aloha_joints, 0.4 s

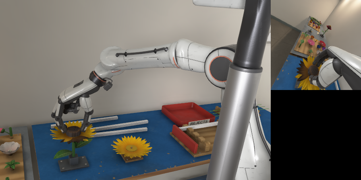R joints -48 16 91 -131 -59 134, 390 537 170, 1 1 -100, -6 100 1, 46, tips 22 34 177, 34 100 179, 9 103 178, -14 57 94, -30 56 85. Torso joints 337. Base. Camera -491 361 659, 94 -4 -35, -2 -100 8
[-0.844, 0.272, 1.581, -2.280, -1.029, 2.340, 0.34, 0.022, 0.034, 0.177, 0.034, 0.100, 0.179, 0.009, 0.103, 0.178, -0.014, 0.057, 0.094, -0.030, 0.056, 0.085, 0.337, 0.000, 0.000, 0.000]

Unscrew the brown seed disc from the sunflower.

[-0.802, 0.454, 1.328, -2.049, -1.479, 2.056, 0.15, 0.023, 0.055, 0.172, 0.033, 0.087, 0.176, 0.008, 0.091, 0.175, -0.014, 0.057, 0.090, -0.030, 0.056, 0.081, 0.337, 0.000, 0.000, 0.000]
